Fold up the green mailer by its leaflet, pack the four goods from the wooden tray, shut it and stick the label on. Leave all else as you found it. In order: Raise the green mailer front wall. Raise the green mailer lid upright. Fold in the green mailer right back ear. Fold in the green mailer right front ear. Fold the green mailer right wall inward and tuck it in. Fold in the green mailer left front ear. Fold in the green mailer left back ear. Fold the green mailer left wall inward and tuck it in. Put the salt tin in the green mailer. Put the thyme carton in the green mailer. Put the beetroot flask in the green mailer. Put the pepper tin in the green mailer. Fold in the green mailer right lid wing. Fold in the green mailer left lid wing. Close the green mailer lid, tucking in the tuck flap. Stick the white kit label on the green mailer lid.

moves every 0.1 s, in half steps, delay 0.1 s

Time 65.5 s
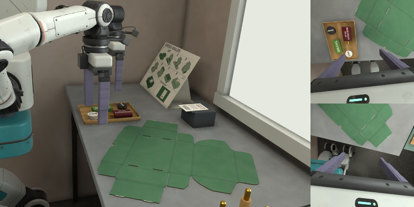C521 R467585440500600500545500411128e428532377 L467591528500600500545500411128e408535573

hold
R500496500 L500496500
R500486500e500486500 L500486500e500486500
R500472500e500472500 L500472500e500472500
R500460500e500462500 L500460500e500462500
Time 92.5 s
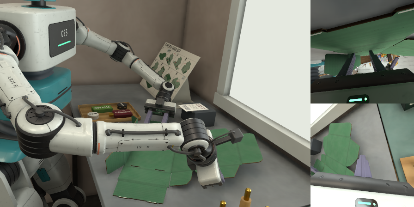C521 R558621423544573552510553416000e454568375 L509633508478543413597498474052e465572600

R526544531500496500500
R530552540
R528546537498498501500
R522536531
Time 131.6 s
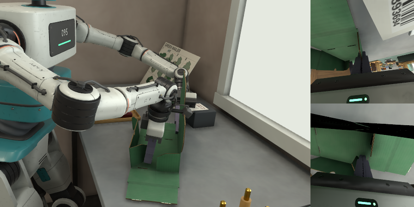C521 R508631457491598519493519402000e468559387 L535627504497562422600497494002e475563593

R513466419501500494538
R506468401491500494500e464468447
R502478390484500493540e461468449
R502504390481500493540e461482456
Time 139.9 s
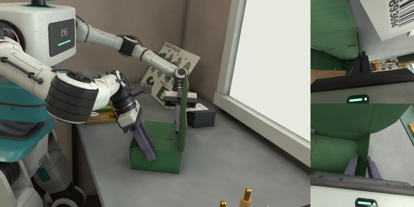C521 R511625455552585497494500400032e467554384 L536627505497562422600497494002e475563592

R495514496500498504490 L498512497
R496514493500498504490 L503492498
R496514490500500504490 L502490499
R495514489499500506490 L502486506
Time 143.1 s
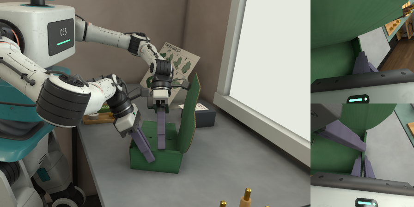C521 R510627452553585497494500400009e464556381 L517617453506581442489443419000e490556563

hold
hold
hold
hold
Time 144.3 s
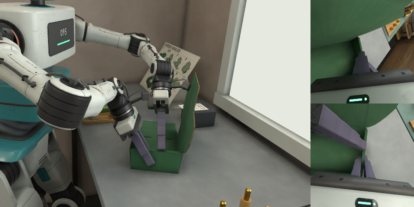C521 R510629453552585497494500400009e464557382 L517617453506581442489443419000e490556563

R501526502
L501564509
hold
hold
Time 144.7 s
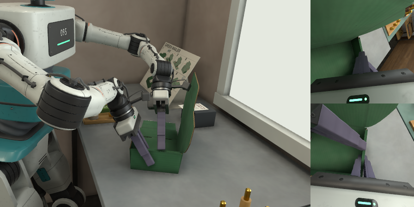C521 R510629453552585497494500400009e464557382 L517617453506581442489443419000e490556563

L502566511
R501526502 L500570512
R501528502 L501572513
R501530502
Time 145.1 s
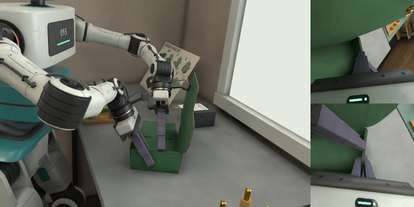C521 R510630453552585497494500400009e464557382 L517618453506581442489442419000e490557563

R501528502
R501530502
hold
hold
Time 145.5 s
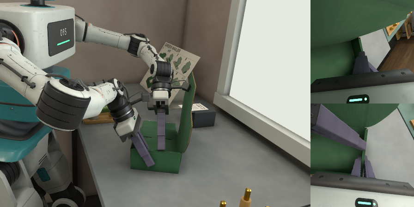C521 R510630452552586498494500400010e464557381 L517618453506581441489442419000e490557563

L501570513
R501530502 L501574513
R501532502 L501578516
R501534502
R501534502
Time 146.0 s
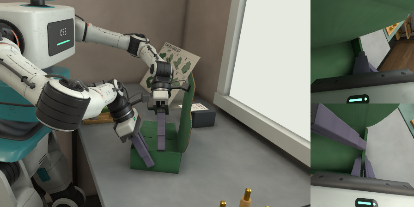C521 R510631452551586498494501400010e464558381 L517618453506580441489441420000e490557564

R500532500
R500532500 L501578513
R500532500
hold
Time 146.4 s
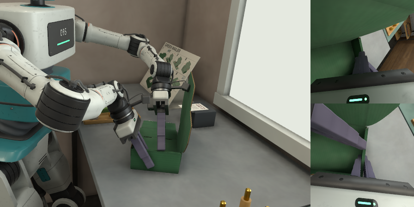C521 R510632452551586498494501400010e464558381 L517618453506580440489441420000e490557564

hold
hold
R500522500 L501554513
R500514500e505496504 L501532513e504486488
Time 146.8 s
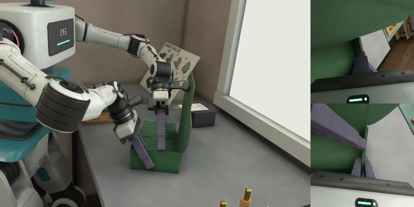C521 R510632452552586498494501400009e464558382 L517618453506581441489442419000e490557563

R502506499 L501510513
R502500499500500504510 L501490516
L501474516
R502500499 L501472516
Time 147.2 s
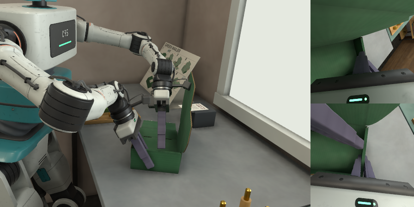C521 R510632453551586498494501400009e464557382 L517616455505584446490446416000e491554563

L501488513502500499500
hold
hold
L500502500
hold
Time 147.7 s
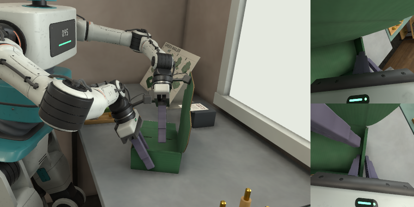C521 R510632452550587498494501400019e464557382 L517614458506584447489447416000e490552565

hold
hold
hold
R497502499 L501504497
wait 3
R500502500500500500481 L492482550500500504500
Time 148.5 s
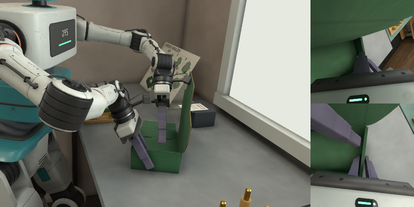C521 R510632452550587498494501400019e464557381 L517614457506584447489447416000e491552565

L483464601504500510500e474480587
L476464624505500511500e465476598
R499502503 L466474623503500512500e454480600
R501506502 L455482620503502512500
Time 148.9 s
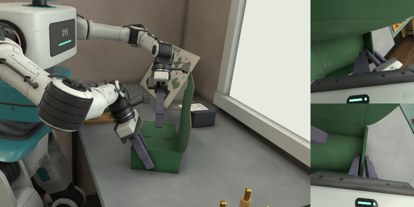C521 R510632452550587498494501400010e464557381 L513608477501586448493449415000e486549579

R501508502 L444488618504502514500
R501512502 L432496609506500513500
R500516500 L419506601506500513500
L411526587504502514500
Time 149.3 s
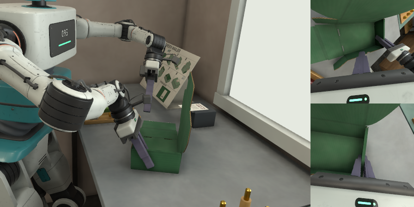C521 R510632452550587498494501400009e464557382 L498605504493587451498451413000e469547604

L411548568504502514500
L428580543504502514500e457514529
L455596526505500511500
L494576525503500508500
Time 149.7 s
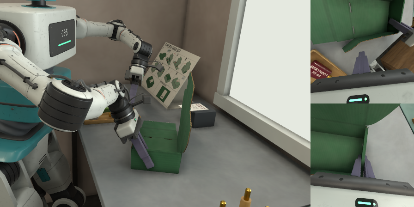C521 R510632452550587498494501400009e464557382 L483621515485587453501453412000e458550612

L529542531
L547520534501500502500
L554510532503500501500
L557506523510502496500
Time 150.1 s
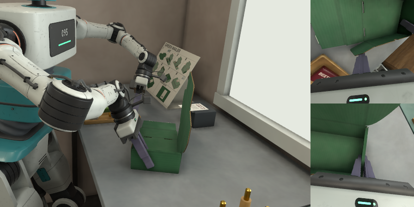C521 R510632452550587498494501400009e464557382 L490626521484587453502453412000e458552612

L559504510516502495500
L558506494519502493500
L554510480519502493500
L545514467519502493500
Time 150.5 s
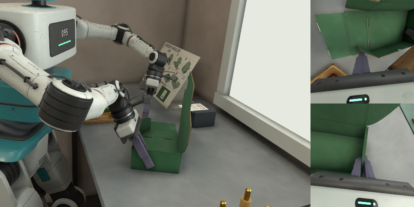C521 R510632452550587498494501400009e464557382 L503628521487593465498465406000e468552604

L537516458520502494500e559494439
L524518452518500495500e555492437
L515518448515500498500
L501518450514502500500
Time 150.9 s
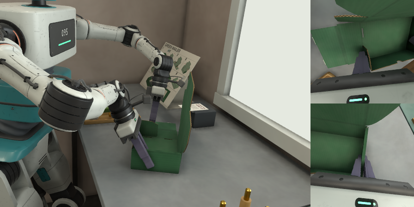C521 R510632452550587498494501400009e464557382 L509631511489597478496478403000e480551590

L493516452513502501500
L485512457511500503500
L479508466509500504500
L481506477507500503500
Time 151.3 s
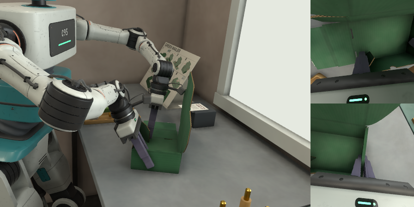C521 R510632452550587498494501400009e464557382 L506634502487598487496487401000e486552579

L483504485504500502500
L483502487502502503500
L484502489
L489502493501500502500
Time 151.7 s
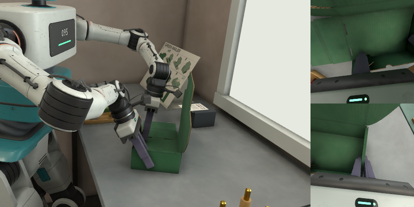C521 R510632452550587498494501400009e464557382 L502634499486598490495489401000e487553576

hold
hold
R500516500
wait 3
L503500501
L517500508497500499500
L536496520493500497500
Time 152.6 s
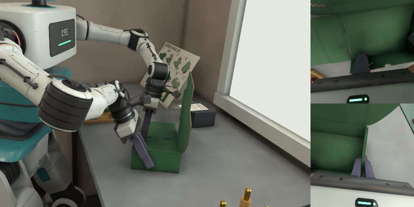C521 R510632453550587498495501400009e464557382 L502634499486598490495489401000e487553576

L544492536488498496500
L543486546485498495500
L533482548485498495500
L521482541489500497500e473488548
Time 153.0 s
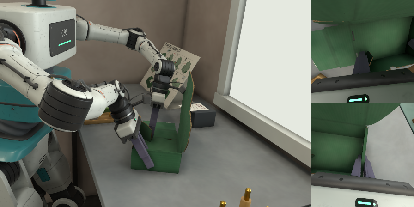C521 R510632453550587498495501400009e464557382 L510632507489598481496480402000e482552587

L510488524494500499500
hold
hold
hold
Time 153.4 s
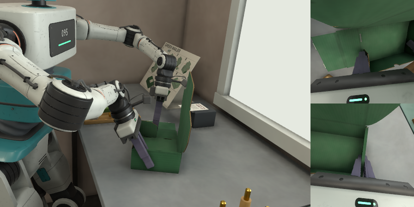C521 R510632453550587498495501400009e464557382 L512629512490597477496476403000e480551590

L501502502
L504498507
L516478540490500499500
L531456572479498497500
L551444581475498497500
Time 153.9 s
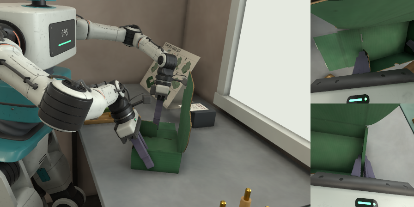C521 R510632453550587498495501400009e464557382 L514626517491596472496472404000e474550598

L569442568475498497500
L588450542475498497500
L602462519475498497500
L604490489473498495500e543514452
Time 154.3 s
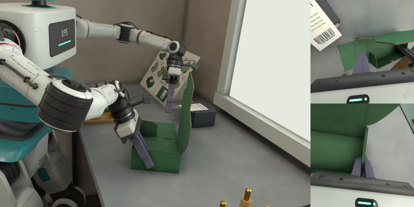C521 R510632453550587498495501400009e464557382 L530614529493588454497453412000e473550599

L594522462473498495500
L559558444475496497500
L519580443476496496500
L482564471485498495500
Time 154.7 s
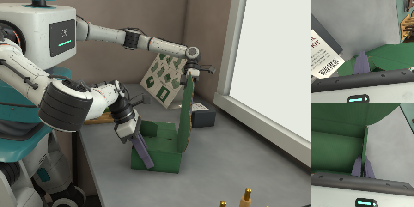C521 R510632453550587498495501400009e464557382 L546618522495579439497438421000e479556590

L459534502494498494500
L456514516502498477500
L456508513508498460500
L457504503512498452500e427476575
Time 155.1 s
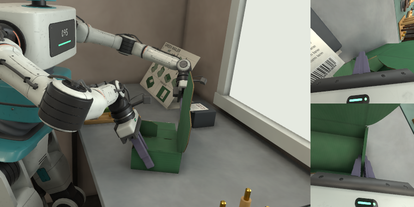C521 R510632453550587498495501400009e464557382 L539627521503575434493434425000e471562598

L457504496516496450500e437470558
L460502482518494458500e463468535
L463502471520492471500
L471504466523490481500
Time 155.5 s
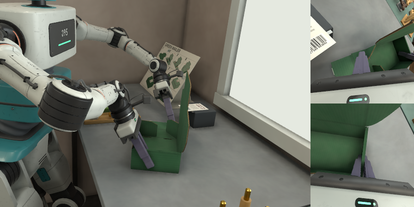C521 R510632453550587498495501400009e464557382 L530628521532576443475449418000e459556611

L478508462529486486500
L487512456533482489500
L495514454533480493500
L498518456531480497500
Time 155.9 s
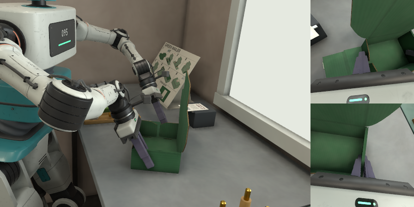C521 R510632453550587498495501400009e464557382 L525629513547580463478470407000e465559605

L506520456526484500500
L512520459518488503500
L516516466511492503500
L520512471507496503500
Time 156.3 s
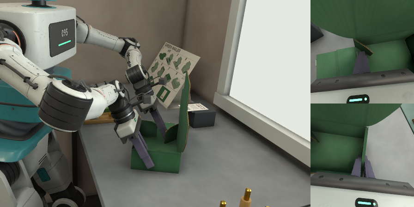C521 R510632453550587498495501400009e464557382 L525633502551585486490490401000e480566584

L523508476507498503500
L522504482505498504500
L514502489
L508502497500500500500
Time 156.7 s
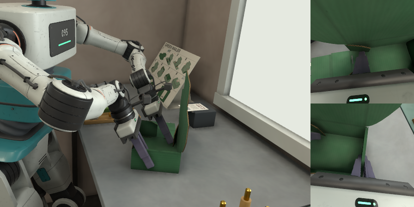C521 R510632453550587498495501400009e464557382 L529634498549586491493494400000e483566577

L503502501
L499500503
L491498508497502499500
L484496520496502498500e487492532
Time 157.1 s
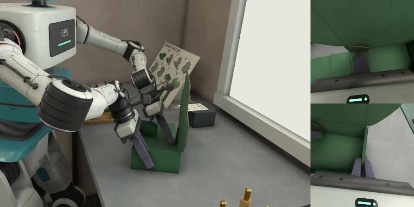C521 R510632453550587498495501400009e464557382 L530634498550586491492494400000e483566577

L477488535491506496500e472486560
L477482545483510496500e451486588
L485478555473516498500e428478607
L496478557469520503510e416464610
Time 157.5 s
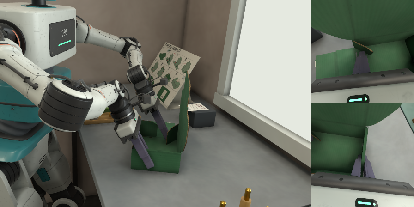C521 R510632453550587498495501400009e464557382 L525631505551584482488487402000e477564590

L504480559469520510507
L507480567480514520531
L493478587505502535500
L470482599530492547540
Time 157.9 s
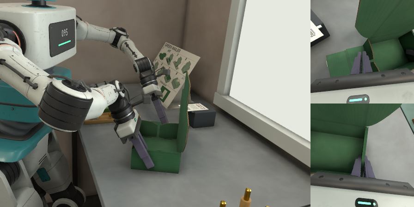C521 R510632453550587498495501400009e464557382 L525627518541582459478466409004e461555609

L451502599542490552540
L450524586543490549540
L464540556534492540500e546494464
L478540526524496527500
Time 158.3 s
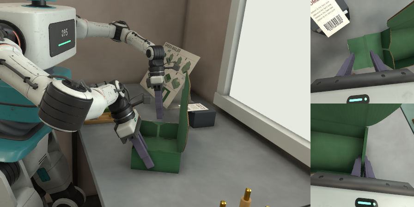C521 R510632453550587498495501400009e464557382 L517626539512598484492485401068e463549608

L491524508513498513500
hold
hold
hold
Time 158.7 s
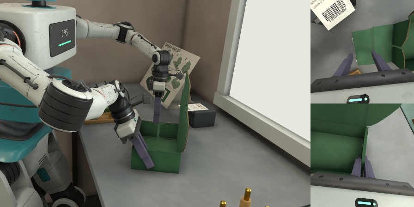C521 R510632453550587498495501400009e464557382 L514631542500600495496495400069e469549604

hold
hold
L503502501
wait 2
L503512498
L502524496
L501530494501502502500
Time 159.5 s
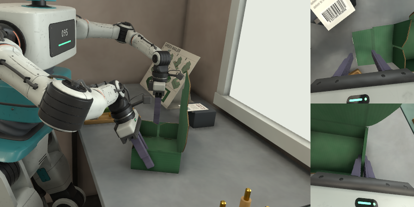C521 R510632453550587498495501400009e464557382 L514632542500600495496495400069e469550603

L501526494
L501516490
L501510487
L500510481
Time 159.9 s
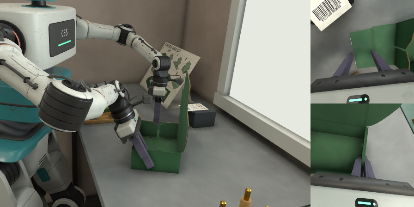C521 R510632453550587498495501400009e464557382 L514636541500600496495496400070e470552602

L499508477
R499516498 L500502481
L500492481
L500480481
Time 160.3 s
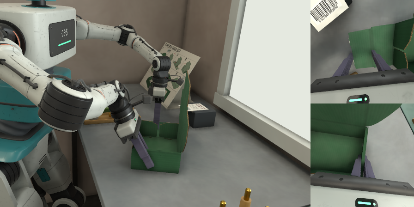C521 R510632453550587498495500400009e464557382 L514636540500600497495497400070e471552601

L499468477
L498462471
R500516504 L499458465
L498458456
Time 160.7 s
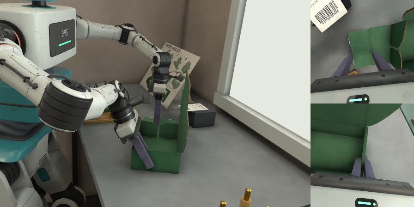C521 R510632452550587497494500400009e464557381 L514631538500600498495498400072e472550600

L497464447
L498476444
L498488444e518492479
L498498452
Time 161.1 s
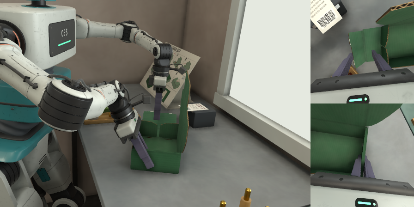C521 R510632452550587497494500400009e464557382 L514621530500600499496499400071e477546595

L499506465491502501495
L500516504
L502522544493500500473
L504522566493500500500
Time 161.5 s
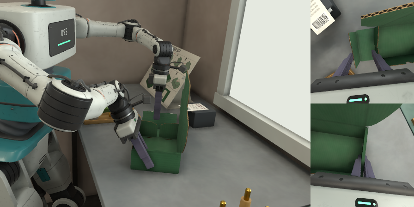C521 R510632452550587497494500400009e464557382 L514620529500600498495498400062e476546596

L504518566494502502462
L504510563491500501500
L506506555488500500477
L508510550487500501500
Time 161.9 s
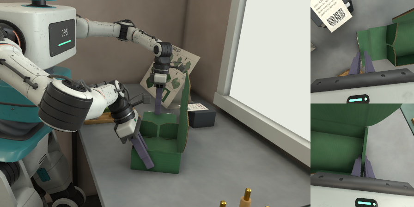C521 R510632452550587497494500400009e464557382 L515622543500600493495493400003e466547606

L509518544484500501500
L506532532481500500500
L503544519481500500500
L502550506486500500500
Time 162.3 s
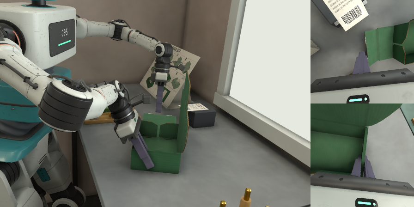C521 R510632452550587497494500400009e464557382 L516626550499598482495482402000e460549611

L501544494491500501500
L500512474e510500494
L501476457498500501510e519490488
L501452452e520488487
